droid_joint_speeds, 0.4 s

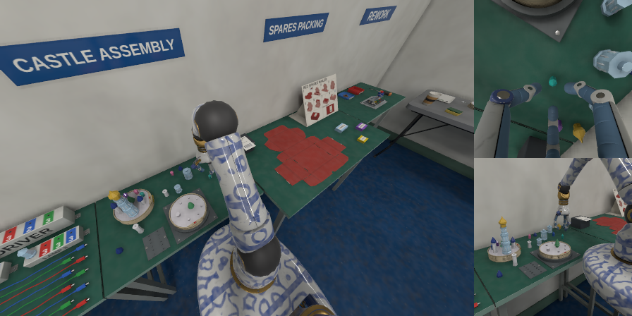R joints 6 34 -3 100 3 46 -10, 530 -69 80, 0 1 -100, 100 -1 0, 43, tips 0 -29 147, 26 15 147, -26 15 147. Torso joints 515. Base. Camera 6 106 739, 56 -39 -73, -57 -82 0

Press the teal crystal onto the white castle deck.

[0.01, 0.05, 0.00, 0.01, 0.00, -0.05, -0.01, 0.75, 0.000, 0.015, 0.000, -0.012, -0.007, 0.000, 0.014, -0.007, -0.001, 0.000, 0.000, 0.000, 0.000]
